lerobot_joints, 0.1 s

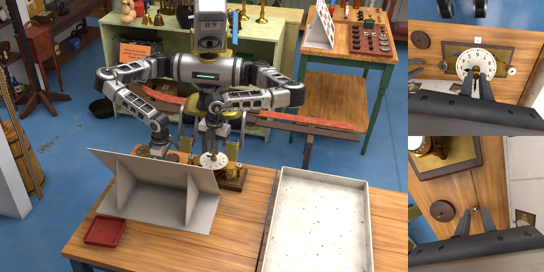R joints 102 31 -113 102 -83 72 -17, 432 -113 33, 0 0 -100, 100 -9 0, 25. L joints 104 31 -95 101 102 -90 56, 424 92 136, 0 0 -100, 24 97 0, 15. Torso joints 306. Base. Camera 1556 278 1049, -79 -16 -59, -19 98 0
{"right_j1.pos": 102.2, "right_j2.pos": 31.2, "right_j3.pos": -112.5, "right_j4.pos": 102.5, "right_j5.pos": -83.2, "right_j6.pos": 72.2, "right_j7.pos": -16.7, "right_grip.pos": 23, "left_j1.pos": 103.8, "left_j2.pos": 30.7, "left_j3.pos": -94.9, "left_j4.pos": 101.3, "left_j5.pos": 102.3, "left_j6.pos": -89.7, "left_j7.pos": 56.2, "left_grip.pos": 13, "t1.pos": 305.5, "forward.pos": 0.0, "left.pos": 0.0, "turn_left.pos": 0.0}

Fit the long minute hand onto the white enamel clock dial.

{"right_j1.pos": 101.5, "right_j2.pos": 31.1, "right_j3.pos": -112.9, "right_j4.pos": 102.3, "right_j5.pos": -83.9, "right_j6.pos": 71.5, "right_j7.pos": -16.5, "right_grip.pos": 23, "left_j1.pos": 103.3, "left_j2.pos": 30.8, "left_j3.pos": -95.2, "left_j4.pos": 101.6, "left_j5.pos": 101.8, "left_j6.pos": -89.2, "left_j7.pos": 56.3, "left_grip.pos": 0, "t1.pos": 305.5, "forward.pos": 0.0, "left.pos": 0.0, "turn_left.pos": 0.0}
